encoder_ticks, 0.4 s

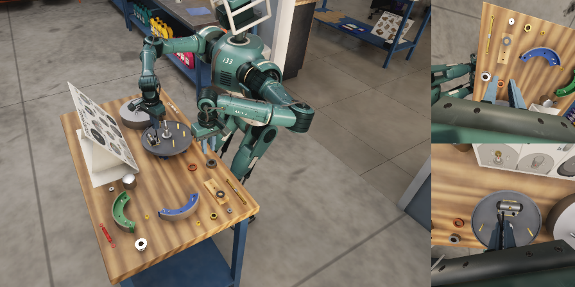R joints 100 0 -97 70 -78 87 -130, 480 62 144, -1 0 -100, 33 -95 -1, 4. L joints 124 75 -109 112 104 -99 127, 384 359 207, -1 -1 -100, 100 1 -1, 22. Torso joints 386. Base. Camera 767 1065 947, -38 -64 -67, -87 50 1
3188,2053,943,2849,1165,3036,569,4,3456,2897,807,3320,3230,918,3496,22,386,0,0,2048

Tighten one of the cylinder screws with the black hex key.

3185,2053,941,2850,1163,3032,570,0,3456,2897,807,3321,3230,918,3496,22,386,0,0,2048
